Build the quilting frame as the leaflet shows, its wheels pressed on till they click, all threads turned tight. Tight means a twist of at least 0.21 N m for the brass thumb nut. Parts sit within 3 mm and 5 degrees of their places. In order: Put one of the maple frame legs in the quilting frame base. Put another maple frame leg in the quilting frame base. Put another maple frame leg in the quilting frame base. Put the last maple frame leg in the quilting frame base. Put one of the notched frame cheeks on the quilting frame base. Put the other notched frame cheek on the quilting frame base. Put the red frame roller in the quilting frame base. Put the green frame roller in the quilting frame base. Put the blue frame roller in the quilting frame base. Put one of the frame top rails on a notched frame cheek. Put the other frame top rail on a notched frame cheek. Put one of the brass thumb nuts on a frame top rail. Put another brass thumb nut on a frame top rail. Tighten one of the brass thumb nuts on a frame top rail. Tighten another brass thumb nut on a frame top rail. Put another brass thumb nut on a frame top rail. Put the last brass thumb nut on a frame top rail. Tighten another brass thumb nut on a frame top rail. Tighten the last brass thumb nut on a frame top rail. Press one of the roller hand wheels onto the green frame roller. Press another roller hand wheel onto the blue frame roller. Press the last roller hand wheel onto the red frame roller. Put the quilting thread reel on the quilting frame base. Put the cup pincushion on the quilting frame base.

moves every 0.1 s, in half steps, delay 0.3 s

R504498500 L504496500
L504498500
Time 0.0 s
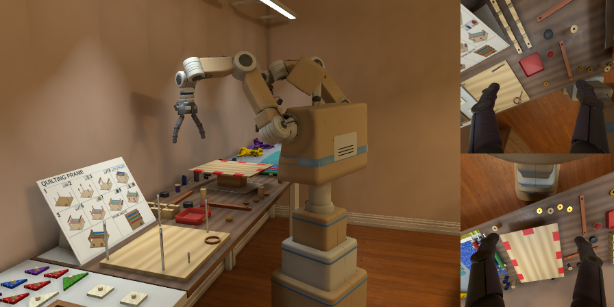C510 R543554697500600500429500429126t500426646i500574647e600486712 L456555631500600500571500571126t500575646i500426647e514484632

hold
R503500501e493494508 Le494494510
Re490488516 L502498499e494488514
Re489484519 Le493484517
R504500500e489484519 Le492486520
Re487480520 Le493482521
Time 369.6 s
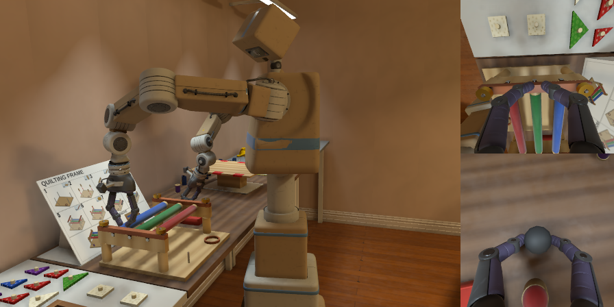C510 R448630660459587529559501581036t500474646i500527646e489531678 L418598510500600501407500538009t500514645i500488645e458504479

R498448412421514516500t500538480i500447466 L497518504
R496448409422514518500t500541476i500443459 L502506499
R495448411422512518500t500543475i500441457
R496452413422512518500t500542475
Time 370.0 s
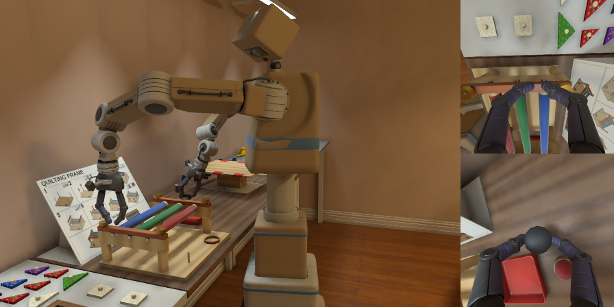C510 R447620646453588496564537567035t500475645i500527646e499527692 L410599513500600500407500537012t500515646i500487646e454507490

R496452413420514519500i500441456e538556504
R497454415425514519500
R497460424434512516500
R499470438446510513500
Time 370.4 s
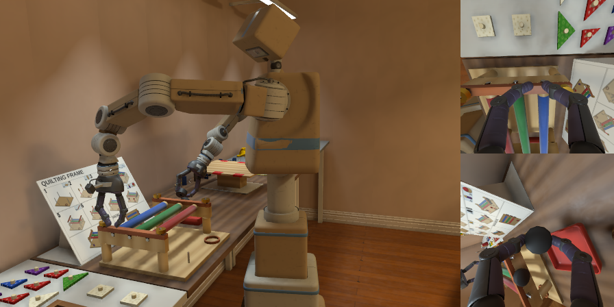C510 R446610626442569457563572530035t500476645i500527646e511534700 L410600514500600500407500537013t500516646i500486646e454507490

R501478457461508510500
R501484475477504507500
R503492488489502505500t500537481i500445464
Rt500532485i500450471
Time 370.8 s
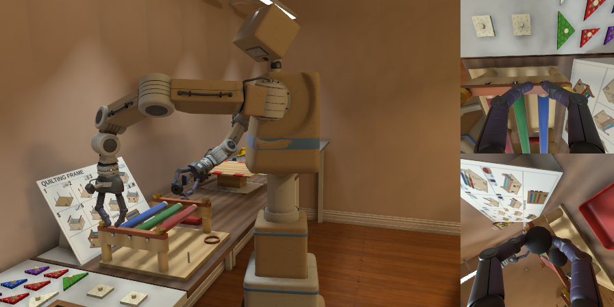C510 R444601610432538437556582489035t500476645i500527646e515546697 L409600514500600500407500537013t500516646i500486646e454507490

Rt500527489i500457479
Rt500521493i500465485
R502500499t500520493i500466486 L504500498
R499516494 L504510500
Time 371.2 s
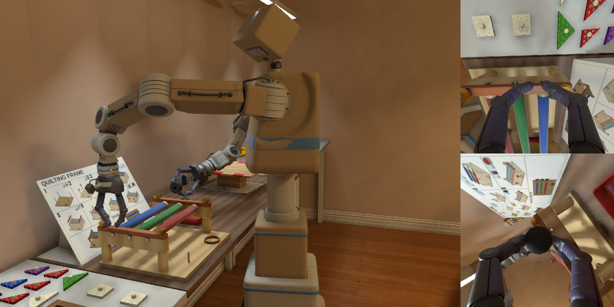C510 R444600607429529435553582479035t500476645i500527646e516550695 L409600513500600500407500537013t500516646i500486646e454507490

R494536487 L504518500
R491546482 L504520500
R491544482 L502516499
R492532479 L504514500
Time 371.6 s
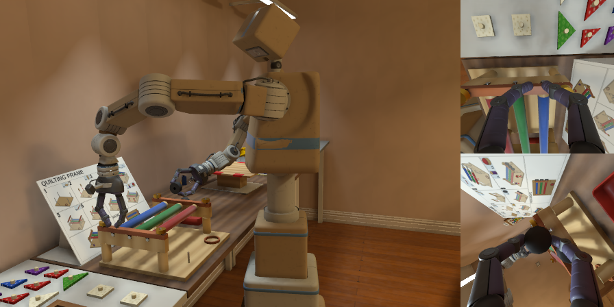C510 R444601607430529435553582479036t500474645i500527646e516551694 L410601513500600500407500537013t500516646i500486646e454508490

R492514479 L504512500
R496502482
R498498486
R497498488
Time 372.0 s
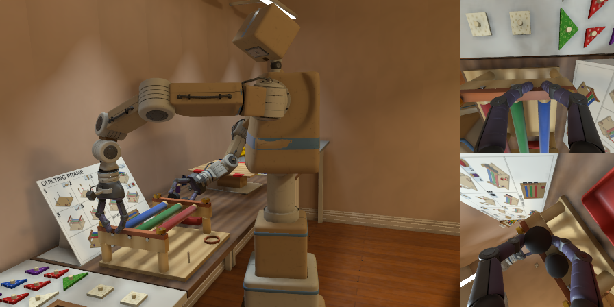C510 R442610603430528435553582479036t500474645i500527646e514558688 L410605514500600500407500537013t500516646i500486646e454511491

R497498488
hold
hold
hold
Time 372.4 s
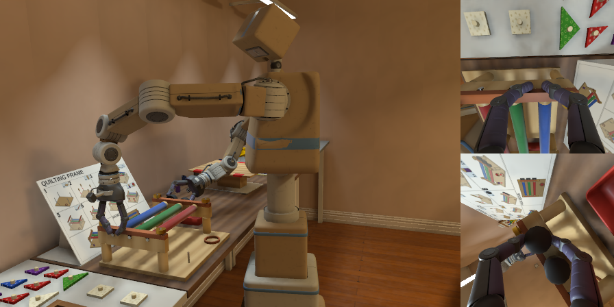C510 R440611600429529435553582479036t500474645i500527646e512559685 L410607514500600500407500537013t500516646i500486646e454511491

R500496496 L504498503
R497496488 L505498506
R495496485 L505498506
R495496485499500498500 L507496505
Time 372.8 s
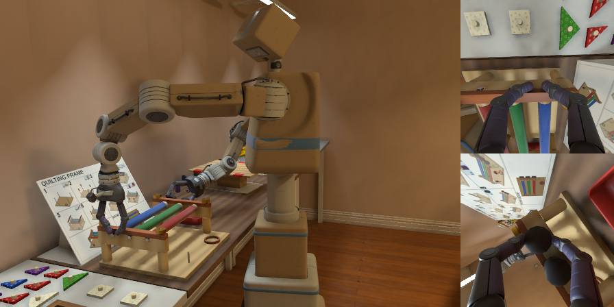C510 R440611599430529435553582479036t500474645i500527646e512559685 L410607514500600500407500537013t500516646i500486646e454511491

R498496486t500523492i500464484 L506496508
R498496486t500528489i500458479 L507496510
R495496480t500532486i500453474 L508498512i500499501
R493496477t500536482i500449469 L509498514502502499500t500499500
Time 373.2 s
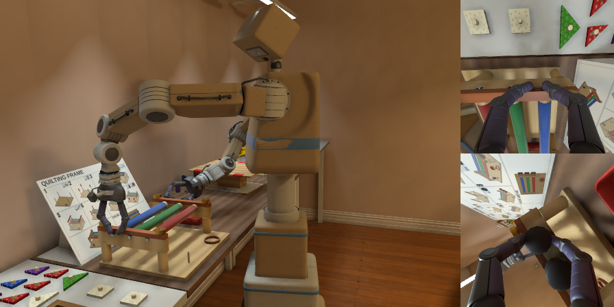C510 R439611596430529435554582479036t500474645i500527646e511560683 L410607514500600500407500537013t500516646i500486646e454511491

Rt500540478i500446465
Rt500543474i500443459 Li500498501
hold
hold
